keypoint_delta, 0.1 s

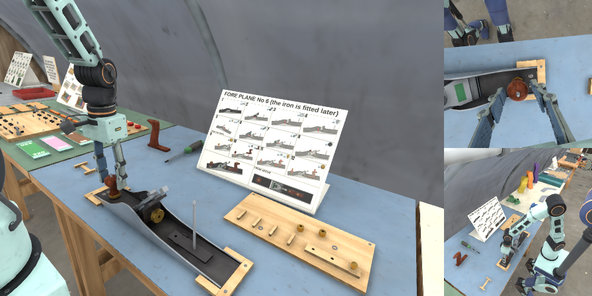R -288 355 569, -1 100 0, -89 -1 45, 56. Base. Camera 423, 2 41 91, 100 -4 0

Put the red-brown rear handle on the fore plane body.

R500478501500501501499501499
